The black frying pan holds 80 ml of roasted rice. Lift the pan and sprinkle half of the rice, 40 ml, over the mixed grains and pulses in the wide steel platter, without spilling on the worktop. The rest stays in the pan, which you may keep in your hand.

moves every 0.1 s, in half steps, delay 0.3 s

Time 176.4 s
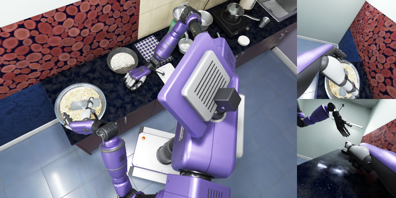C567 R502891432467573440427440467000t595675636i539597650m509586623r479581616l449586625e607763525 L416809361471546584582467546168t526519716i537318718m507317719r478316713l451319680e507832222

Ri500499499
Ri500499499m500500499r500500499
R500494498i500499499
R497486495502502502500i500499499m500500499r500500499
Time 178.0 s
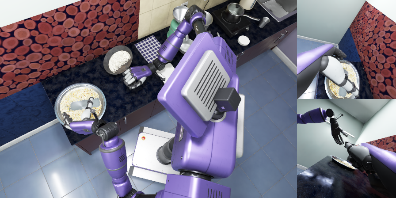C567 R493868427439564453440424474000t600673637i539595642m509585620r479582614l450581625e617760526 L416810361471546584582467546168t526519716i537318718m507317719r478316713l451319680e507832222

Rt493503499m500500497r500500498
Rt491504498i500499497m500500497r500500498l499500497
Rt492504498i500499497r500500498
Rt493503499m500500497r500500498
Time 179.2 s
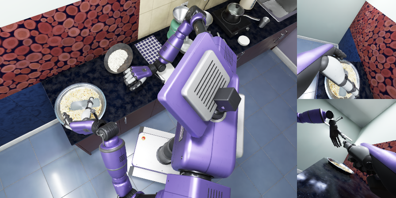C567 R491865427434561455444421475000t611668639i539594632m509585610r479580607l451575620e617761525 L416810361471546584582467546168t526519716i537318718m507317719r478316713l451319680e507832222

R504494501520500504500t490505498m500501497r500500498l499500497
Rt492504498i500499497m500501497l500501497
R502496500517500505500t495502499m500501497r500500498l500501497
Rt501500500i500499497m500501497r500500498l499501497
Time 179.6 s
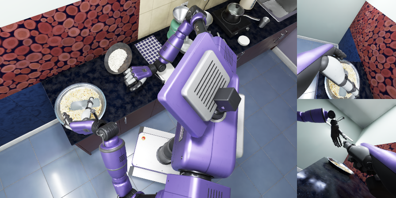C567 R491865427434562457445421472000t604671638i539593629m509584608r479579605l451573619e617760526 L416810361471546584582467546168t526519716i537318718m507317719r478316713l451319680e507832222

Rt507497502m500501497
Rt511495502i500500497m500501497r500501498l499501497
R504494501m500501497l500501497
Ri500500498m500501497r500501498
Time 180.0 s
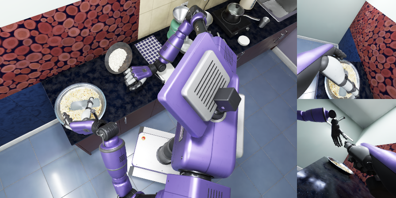C567 R491865427433562458445422471000t603672638i540593626m509583606r479578603l451572617e617761526 L416810361471546584582467546168t526519716i537318718m507317719r478316713l451319680e507832222

Rt496502499i500500498m500501497l499501497
Rt491504499i500500498m500501497r499501498l499501497
Rt491504499i500500498l499501497
Rt491504499i500500498m500501497r500501498l500501497
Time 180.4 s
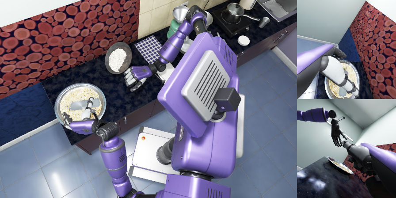C567 R491865427433562458445422471000t612668639i540593624m509582604r479578601l452571616e618760526 L416810361471546584582467546168t526519716i537318718m507317719r478316713l451319680e507832222

Rt497501499i500500498l500501497
Rt503499501i500500498m500501497r500501498
Rt509496502i500500498l499501497
Rt509496502i500500498m500501497r500501498
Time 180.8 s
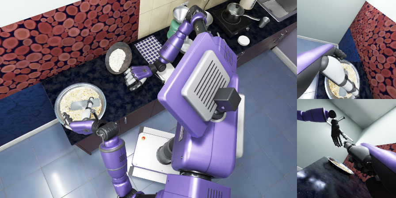C567 R491865427433562458445421471000t603672638i540593621m509581602r479578599l452570615e618760526 L416810361471546584582467546168t526519716i537318718m507317719r478316713l451319680e507832222

Ri500500498l499501497
Ri500500498m500501497r500501498l499501497
Ri501500498
Rm500501497r499501498l500501497
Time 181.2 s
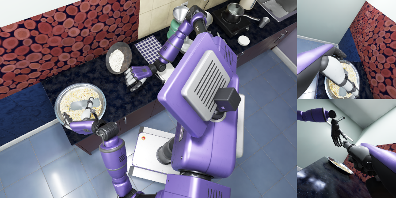C567 R491865427433562458445421471000t613667640i540594619m509580601r479577597l451569614e618760526 L416810361471546584582467546168t526519716i537318718m507317719r478316713l451319680e507832222

Ri500500498l500501497
Ri500500498r500501498
Ri500500498m500501497r500501498l499501497
Ri500500498l499501497
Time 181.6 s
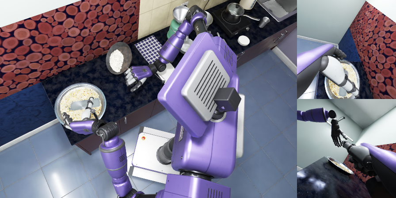C567 R491865427433562458445421471000t614667640i540593618m509580599r478577595l452568612e618760526 L416810361471546584582467546168t526519716i537318718m507317719r478316713l451319680e507832222

Ri500500498r500501498l499501497
Ri500500498m500501497l499501497
Ri500500498r500501498
Ri500500498l499501497
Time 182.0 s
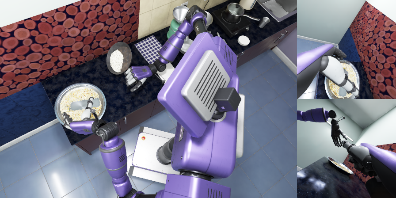C567 R491865427433562458445421471000t614667640i540592617m509579598r478576594l452566611e618760526 L416810361471546584582467546168t526519716i537318718m507317719r478316713l451319680e507832222

Ri500500498m500501497r500501498
Rl500501497
Ri500500498r500501498
Rm500501497
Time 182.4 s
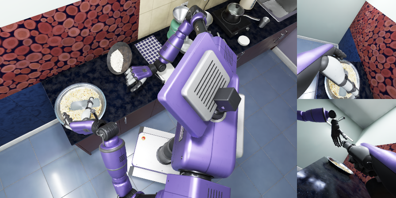C567 R491865427433562458445421471000t614667640i540592616m509579596r479575592l452565610e617761526 L416810361471546584582467546168t526519716i537318718m507317719r478316713l451319680e507832222

Ri500500498r500501498l499501497
hold
Ri500500498r499501498l499501497
Rm500501497l499501497
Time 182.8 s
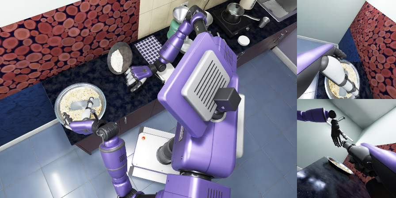C567 R491865427433562458445421471000t614667640i540591615m509578595r479575591l452565608e617761526 L416810361471546584582467546168t526519716i537318718m507317719r478316713l451319680e507832222

Ri500500498r500501498
Rr500501498
Ri500500498l499501497
Rr500501498
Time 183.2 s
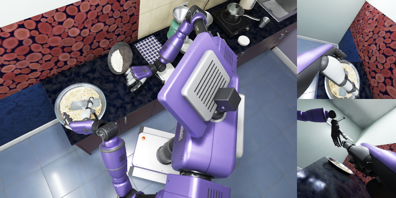C567 R491865427433562458445421471000t614667640i540590615m509578594r478574589l452563607e617761526 L416810361471546584582467546168t526519716i537318718m507317719r478316713l451319680e507832222

Ri500500498
Rr500501498l499501497
Ri500500498
Rr500501498
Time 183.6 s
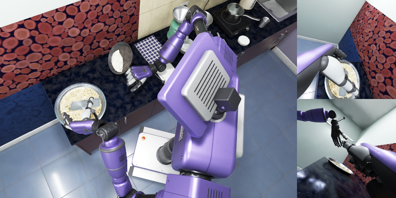C567 R491865427433561458445421472000t614667640i540590614m509577593r479574587l452562605e617761526 L416810361471546584582467546168t526519716i537318718m507317719r478316713l451319680e507832222

Rl500501497
Ri500500498
Rr500501498
Rl499501497
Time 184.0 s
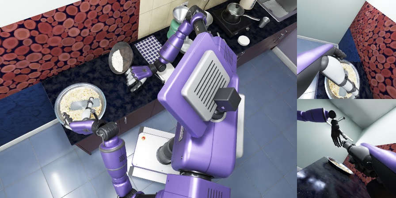C567 R491865427433561458445421472000t614667640i540590614m509577593r479574586l452562604e617761526 L416810361471546584582467546168t526519716i537318718m507317719r478316713l451319680e507832222

Ri500500498
Rr499501498
Rl499501497
Ri500500498
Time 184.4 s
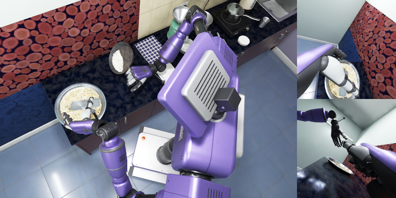C567 R491865427433561458445421472000t614667640i540589614m509577593r479573585l453561602e617761526 L416810361471546584582467546168t526519716i537318718m507317719r478316713l451319680e507832222

Rr500501498
Rl499501497
hold
Ri500500498r500501498
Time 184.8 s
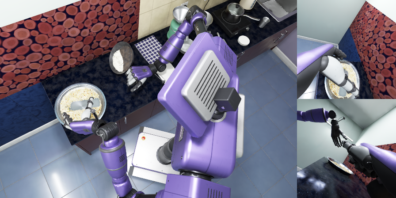C567 R491865427433561458446421472000t614667640i540589613m509577593r478573584l453560601e617761526 L416810361471546584582467546168t526519716i537318718m507317719r478316713l451319680e507832222

Rl499501497
hold
Rr500501498
Rl499501497
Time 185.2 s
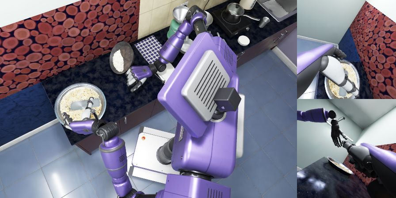C567 R491865427433561458446421472000t614667640i540589613m509577592r478573583l453559600e617761526 L416810361471546584582467546168t526519716i537318718m507317719r478316713l451319680e507832222

Ri500500498
hold
Rr500501498l499501497
hold
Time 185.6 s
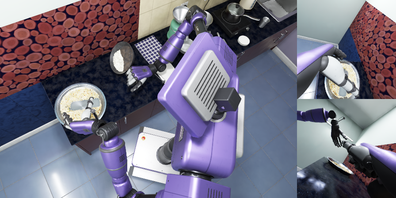C567 R491865427433561458446421472000t614667640i540588613m509577592r478573582l453559598e617761526 L416810361471546584582467546168t526519716i537318718m507317719r478316713l451319680e507832222

hold
Ri500500497l499501497
hold
hold
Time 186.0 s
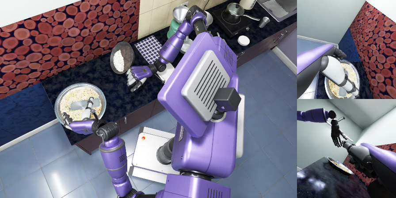C567 R491865427433561458446421472000t614667640i540588613m509577592r479573582l453558597e617761526 L416810361471546584582467546168t526519716i537318718m507317719r478316713l451319680e507832222

Rl499501497
hold
hold
Rl499501498
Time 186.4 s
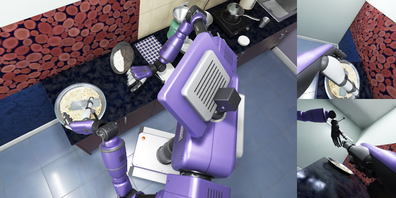C567 R491865427433561458446421472000t614667640i540588612m509577592r479573582l453558595e617761526 L416810361471546584582467546168t526519716i537318718m507317719r478316713l451319680e507832222

R498490498513500504500 L504502491
R488478490511500508500 L503510474
R477462480510502514500l499501498 L500520453
R467448470507502518500 L497530435e516500434
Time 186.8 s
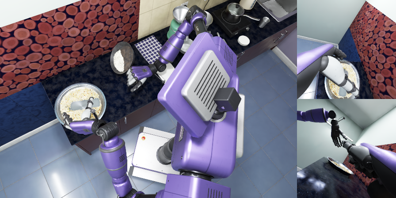C567 R491864427433560457446420472000t614667640i540588612m509577592r479573581l453557594e617761525 L416810360471546584582467546168t526519716i537318718m507317719r478316713l451319680e508832222

R462436463504504521500 L496536418e521498416
R458424462500504522500l499501498 L496542408e529496408
R458418460500504522500 L497544404e535492407
R458416460498504522500 L497544402e535486407
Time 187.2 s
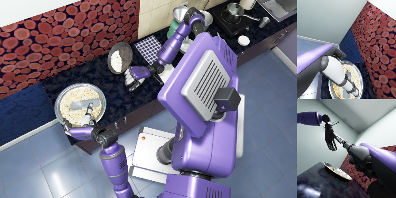C567 R483854421426550455455413479000t614667640i540588612m509577592r479573581l453557593e613766524 L415816348471546584582467546168t526519716i537318718m507317719r478316713l451319680e513833208

R458416460496504522500 L497546402e534484411
R458416460496504522500l500501498e447540480 L497546402e536480415
R457416458494506521500e441544475 L497546402e535476419
R455418455494506521500e436550470 L495546402e532470424
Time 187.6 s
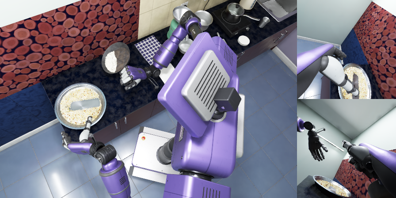C567 R473836413419532452467406493000t614667640i540588612m509577592r479572581l452557592e607772522 L414826327472545585583467545168t526519716i537318718m507317719r478316713l451319680e523831185

R452426453492508521500e432558461 L495548402e531468428
R446430452490510521500l499501498e423568452 L495546402e530466434
R440434449489512518500e419572443 L498544408e527466442
R437436446491516515500e416572434 L499538416e519468453
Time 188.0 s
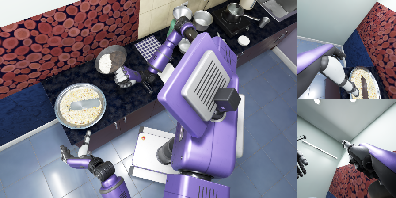C567 R462818404413512452481402510000t614667640i540588612m509576592r479572580l453557591e597783516 L413836307472545585583467545168t526519716i537318718m507317719r478316713l451319680e534824164

R435440442492518511500l499500499e416570426 L498532431e512476470
R432448439491520504500e415570418 L499524449e501486484
R426462436492520501500l500500499e415570408 L502514468e492496499
R423478431493522495500e415568395 L502506486e486504512
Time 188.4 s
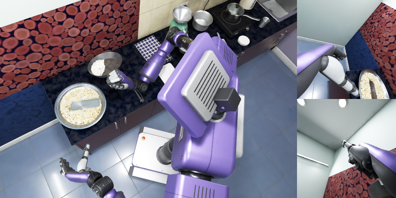C567 R447804394408494461494405529000t614667640i540588612m509576591r479572580l452557590e582799502 L412845289472545585583467545168t526519716i537318718m507317719r478316713l451319680e542815150

R424484427491522492500l500501498e415562385
R428480428492522490500e407544386
R430470428492520490500e394520390
R431454431490520490500e398512386
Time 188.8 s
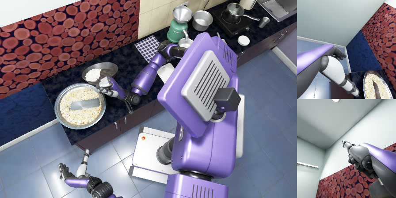C567 R430798381403490476498411546000t614667640i540588612m509576591r479572580l453556589e567815480 L411847285471545584582467546168t526519716i537318718m507317719r478316713l451319680e544813147

R431446429490518488500l499500499e410512378
R436446428490516488500e421508374
R440446428490514490500e424498371
R440450428487512492500l500500499e428490369 L504498499
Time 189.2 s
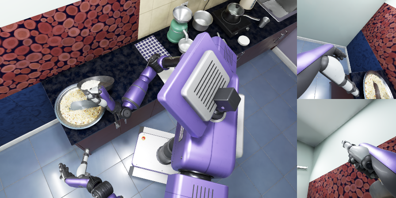C567 R414791368401490493504421561000t614667640i540587612m509576591r479572580l452557588e549822454 L411847285471546584582467547168t526519716i537318718m507317719r478316713l451319680e544814148

R438456426487510492500e430482368
R439468422485504491500e436476371
R441478422485500491500l500500499e428456390
R448480428487498492500e423436419
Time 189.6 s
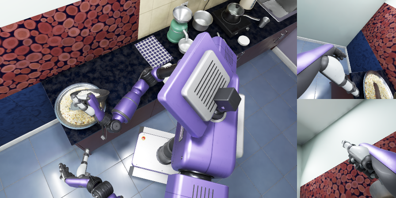C567 R400781355401491505510432573000t614667640i540587612m509576591r479572580l452557588e535822425 L411847285471546584582467547168t526519716i537318718m507317719r478316713l451319680e544813148

R456476439492496490500e425428444
R467474456496496487500l500500499e437434466
R481478472500496486500e455450488
R494486487e473472501
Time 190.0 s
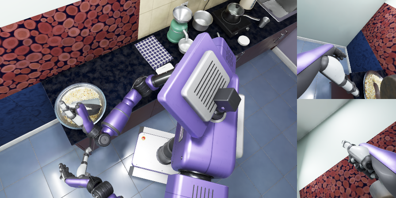C567 R388777340401490508512445583000t614667640i540587612m509576591r479572580l452557587e522811404 L411847285471546584582467547168t526519716i537318718m507317719r478316713l451319680e544814148

R501492496506494489500e486488508
Rl500500499e494494511
Re493492505
R504496499504498491500l500500499e490494498
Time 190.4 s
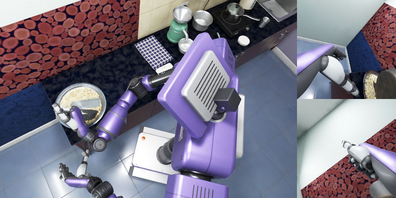C567 R385776336401493508510447584000t614667640i540587612m509576591r479572580l452556587e517805401 L411847285471546584582467546168t526519716i537318718m507317719r478316713l451319680e544813147

R504496499e491494496
Re493492495
Ri500501497l500500499e493492495
R504494499503498492500e491494494
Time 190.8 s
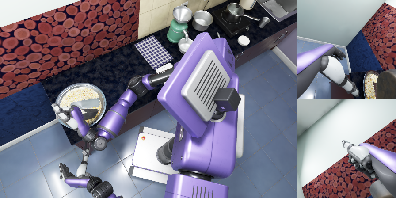C567 R384776336400495506508448585000t614667640i540587612m509576591r479572580l452556586e517805402 L411847285471546584582467546168t526519716i537318718m507317719r478316713l451319680e544813147

R504494499504500491500
R504494499l500500499
Ri500501497
R504494501503500494500
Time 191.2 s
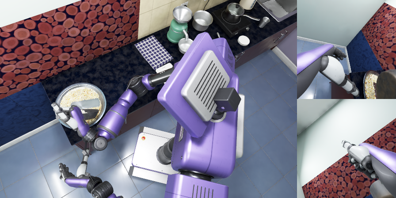C567 R384776336400496506507448585000t614667640i540587611m509576591r479572580l452556586e517805403 L411847285471546584582467546168t526519716i537318718m507317719r478316713l451319680e544813147

Rl500500499
hold
R504496499503500492500
Rl500500499
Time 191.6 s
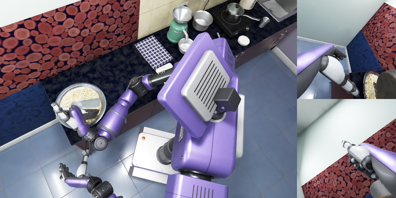C567 R385776336400496506507449585000t614667640i540587611m509576591r479572580l452556585e517805403 L411847285471546584582467546168t526519716i537318718m507317719r478316713l451319680e544813147

hold
R502494498505500493500
Rl500500499
hold
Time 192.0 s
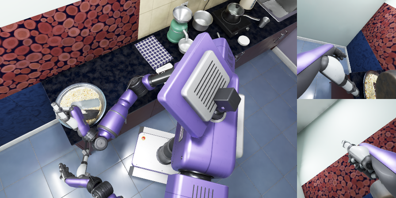C567 R385776336400497506507449586000t614667640i540586611m509576591r479572580l452556585e517806402 L411847285471546584582467546168t526519716i537318718m507317719r478316713l451319680e544813147

hold
hold
R504486509499500494500e485484503
R503478519495500493500e480476511
